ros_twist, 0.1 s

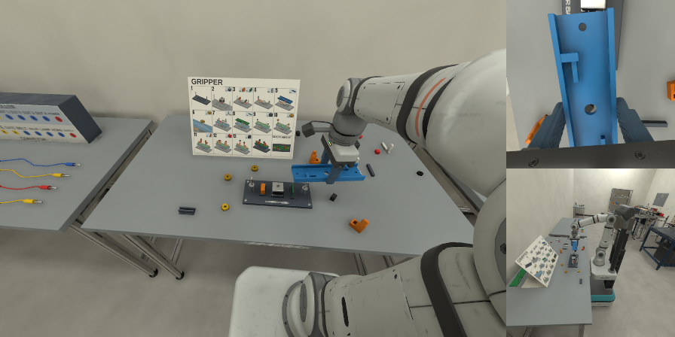R 375 -31 132, 0 -1 -100, 99 11 0, 56. Base. Camera 3 157 524, 68 6 -73, 8 -100 0

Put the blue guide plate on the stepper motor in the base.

twist: {linear: {x: 0.004, y: 0.222, z: 0.052}, angular: {x: 0.00, y: 0.01, z: -0.16}}
gripper: {position: 0.044}
cmd_vel: {linear: {x: 0.000, y: 0.000}, angular: {z: 0.00}}
